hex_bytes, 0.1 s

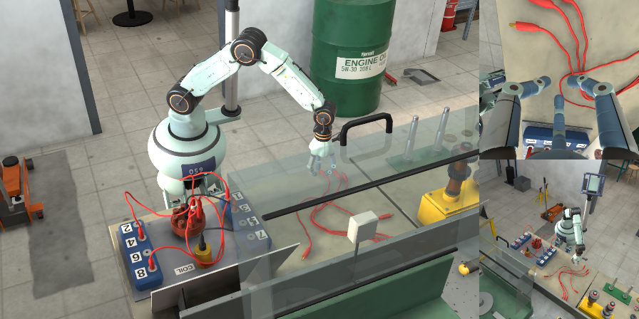R 270 1167 1460, 0 100 -1, 8 -1 -100, 32, tips 0 -24 147, 21 12 147, -20 12 147. Base. Camera 1280, -2 60 80, 100 3 0

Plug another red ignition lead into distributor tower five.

82977780B7FD7FC986C5E800800800800800800800800800800800800
